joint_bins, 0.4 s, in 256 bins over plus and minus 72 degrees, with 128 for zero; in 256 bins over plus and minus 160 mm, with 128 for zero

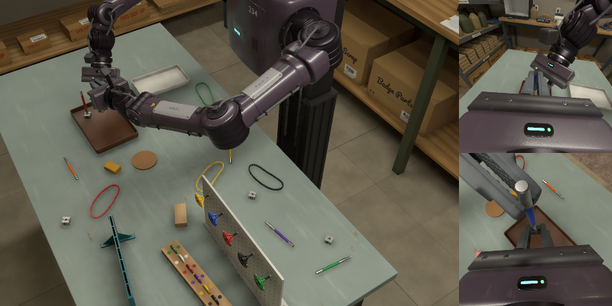R joints 13 67 -22 102 -55 2 49, 505 -283 114, 38 51 -77, 80 -60 0, 19. L joints 74 9 -103 78 1 10 74, 506 -269 211, 12 -96 -26, -99 -12 0, 6. Torso joints 772. Base. Camera 793 975 1191, -35 -58 -73, -85 53 -1

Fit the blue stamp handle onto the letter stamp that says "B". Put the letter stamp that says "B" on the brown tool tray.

128 128 128 128 128 128 128 1 126 127 127 127 129 129 127 1 128 128 128 128
